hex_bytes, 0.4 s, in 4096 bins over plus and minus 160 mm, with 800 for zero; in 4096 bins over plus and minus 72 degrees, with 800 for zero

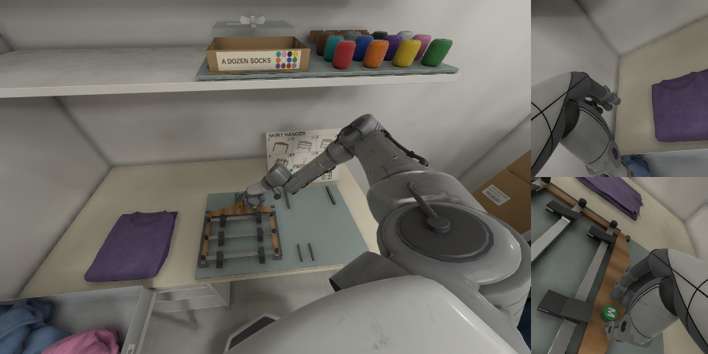R -52 723 509, 0 100 0, -100 0 4, 30, tips 15 28 134, 26 74 135, 7 74 135, -11 43 71. L -605 365 91, 0 100 0, 48 0 -88, 104, tips 9 10 133, 25 -112 135, 6 -113 135, -11 -113 131. Base. Head -29 46. Camera 1536, 0 72 70, 100 0 0

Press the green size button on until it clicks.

7BE6D88AE800800800B5C8008008008008008008008008008008018138068047FC800800800000800800800800800800800800800800800800800800800800800
